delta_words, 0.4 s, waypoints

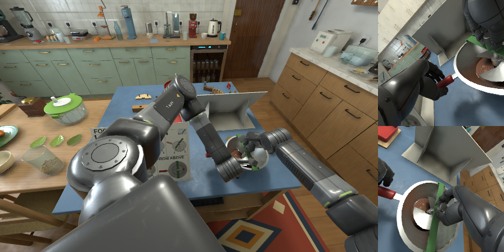R 290 552 403, 1 100 0, 9 0 100, 13, tips 16 33 123, 23 61 124, 6 62 123, -10 41 57, -22 42 51. L 137 574 388, -2 95 31, 7 31 -95, 21, tips 15 -27 124, 21 -65 126, 4 -61 126, -13 -61 121, -28 -56 109. Base. Head 52 45. Camera 1466, 0 70 71, 100 -1 0

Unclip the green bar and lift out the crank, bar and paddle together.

R left 1 up 4 away 1 tipaway 0 close 13t503533484i498486495m500487494r500502499l501499501 L right 0 close 21t504460481i499523491m501513493r501505498l501498500 B500500500
